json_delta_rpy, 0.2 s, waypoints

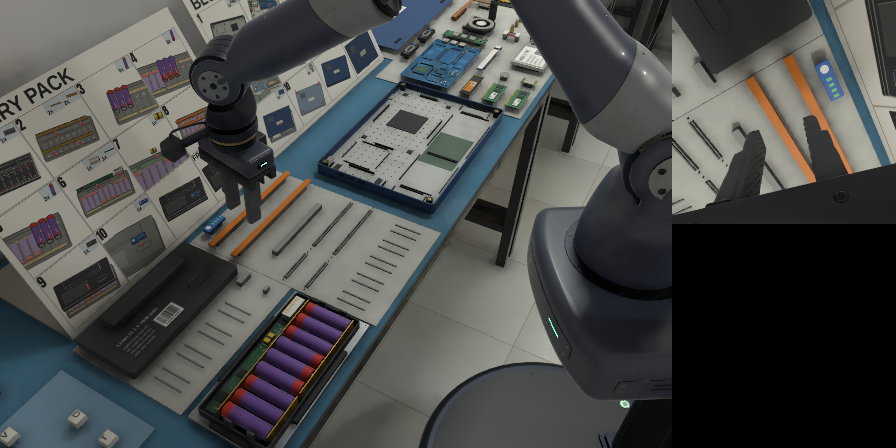R 581 -132 64, 0 0 -100, 70 -71 0, 36. Camera 464 591 687, -2 -74 -68, -100 4 -1

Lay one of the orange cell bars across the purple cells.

{"arm": {"position": {"x": 6.9, "y": -29.3, "z": -2.8}, "rotation": {"roll": 0.0, "pitch": 0.1, "yaw": 9.0}}}
